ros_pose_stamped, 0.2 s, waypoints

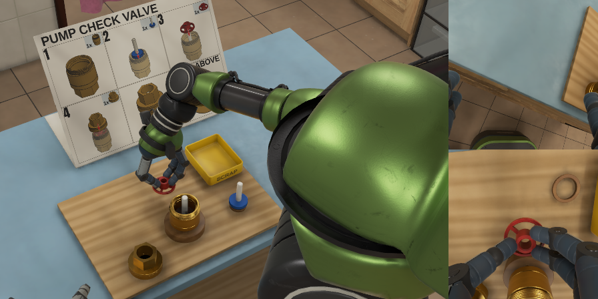R 664 -112 75, -1 -1 -100, -24 -97 1, 13, tips 0 -15 145, 12 16 146, -12 15 146. L 534 256 100, 53 -27 -81, 6 -93 35, 126, tips 0 75 145, 12 -74 147, -12 -74 147. Camera -38 517 1128, 46 -53 -71, -73 -68 4
right_pose: {position: {x: 0.6638, y: -0.1122, z: 0.0750}, orientation: {x: 0.993, y: -0.121, z: -0.004, w: 0.004}}
right_gripper: {position: 0.0134}
right_thumb: {thumb_x: 0.0000, thumb_y: -0.0151, thumb_z: 0.1447}
right_index: {index_x: 0.0115, index_y: 0.0155, index_z: 0.1463}
right_middle: {middle_x: -0.0115, middle_y: 0.0152, middle_z: 0.1459}
left_pose: {position: {x: 0.5337, y: 0.2558, z: 0.1004}, orientation: {x: 0.947, y: 0.078, z: 0.264, w: 0.163}}
left_gripper: {position: 0.1261}
left_thumb: {thumb_x: 0.0000, thumb_y: 0.0752, thumb_z: 0.1454}
left_index: {index_x: 0.0115, index_y: -0.0741, index_z: 0.1465}
left_middle: {middle_x: -0.0115, middle_y: -0.0741, middle_z: 0.1465}

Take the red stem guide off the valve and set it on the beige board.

right_pose: {position: {x: 0.6644, y: -0.1118, z: 0.0475}, orientation: {x: 0.982, y: -0.189, z: 0.001, w: 0.000}}
right_gripper: {position: 0.0000}
right_thumb: {thumb_x: 0.0000, thumb_y: -0.0087, thumb_z: 0.1426}
right_index: {index_x: 0.0115, index_y: 0.0095, index_z: 0.1443}
right_middle: {middle_x: -0.0115, middle_y: 0.0095, middle_z: 0.1440}
left_pose: {position: {x: 0.5336, y: 0.2561, z: 0.1004}, orientation: {x: 0.947, y: 0.077, z: 0.264, w: 0.163}}
